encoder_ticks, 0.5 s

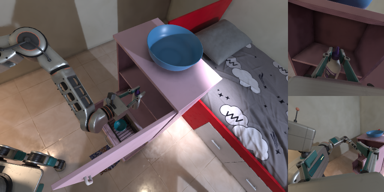R joints 72 25 -9 107 -82 97 -39, 378 -109 1425, -27 96 -7, 96 27 -2, 144. L joints 95 49 -124 93 47 -108 -24, 703 582 980, 60 78 -18, 80 -61 0, 27. Torso joints 287. Camera 700 231 1612, 4 47 -88, 98 17 14
2870,2334,1943,3266,1113,3154,1600,144,3131,2608,636,3102,2584,819,1779,27,287

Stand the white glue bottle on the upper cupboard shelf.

2873,2334,1943,3266,1113,3155,1601,144,3113,2593,646,2928,2496,1022,1659,24,286
